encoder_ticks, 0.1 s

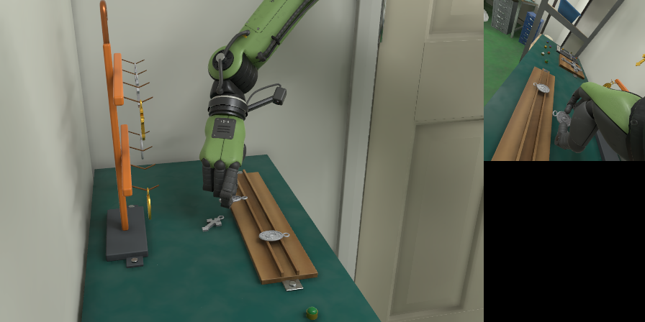R joints -51 83 62 37 69, 301 -623 37, 7 -2 -100, 96 28 7, 10, tips 18 29 107, 18 64 108, 6 45 63, -10 42 56. Torso joints 708. Camera 980 -296 438, -84 -37 -40, -41 91 0
1466,2993,2759,2464,2834,10,18,29,107,18,64,108,6,45,63,-10,42,56,708

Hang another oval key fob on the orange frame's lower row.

1495,2975,2781,2370,2898,0,17,31,104,19,59,106,6,45,63,-10,41,56,708
